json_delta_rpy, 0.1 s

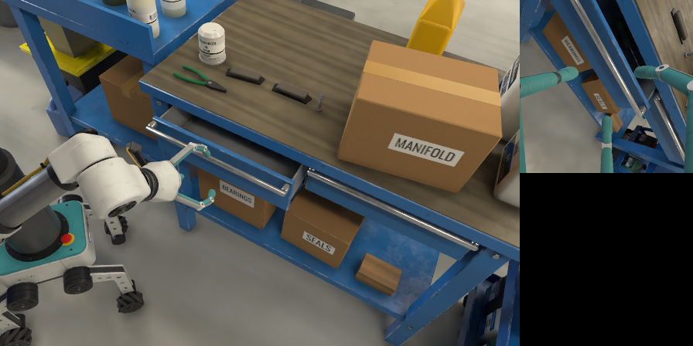R 512 -301 202, 57 48 -67, 81 -45 37, 85, tips 0 -49 200, 42 24 200, -42 25 200. Base. Camera 413 -845 904, 26 56 -78, 93 -35 6

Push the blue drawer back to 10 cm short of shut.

{"done": true}
